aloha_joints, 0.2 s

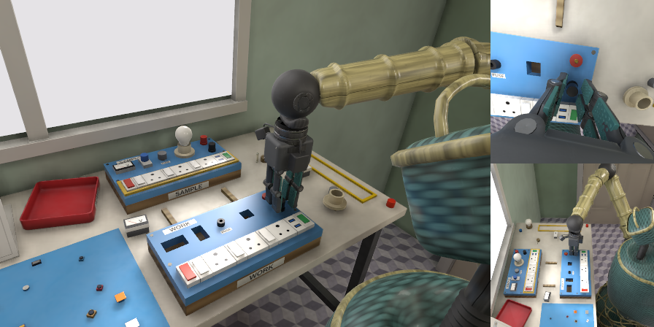R joints 144 27 78 120 -41 -81 77, 434 50 77, 1 0 -100, 12 -99 0, 27. Torso joints 224. Camera -81 334 509, 80 -30 -52, -32 -94 5
[2.521, 0.463, 1.360, 2.093, -0.719, -1.413, 1.345, 0.24, 0.224]

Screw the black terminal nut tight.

[2.416, 0.477, 1.467, 2.089, -0.773, -1.484, 0.946, 0.24, 0.224]
